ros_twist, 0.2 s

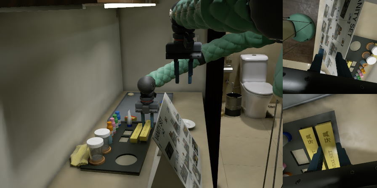R 671 -330 50, 0 0 -100, -97 24 0, 31. L 568 55 382, 0 0 -100, 97 -24 -1, 30. Base. Camera 740 921 620, -3 -95 -31, -100 5 -4

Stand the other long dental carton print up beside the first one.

right_twist: {linear: {x: 0.003, y: 0.002, z: -0.026}, angular: {x: 0.00, y: 0.00, z: 0.00}}
right_gripper: {position: 0.029}
left_twist: {linear: {x: 0.000, y: 0.000, z: 0.000}, angular: {x: 0.00, y: 0.00, z: 0.00}}
left_gripper: {position: 0.030}
cmd_vel: {linear: {x: 0.000, y: 0.000}, angular: {z: 0.00}}
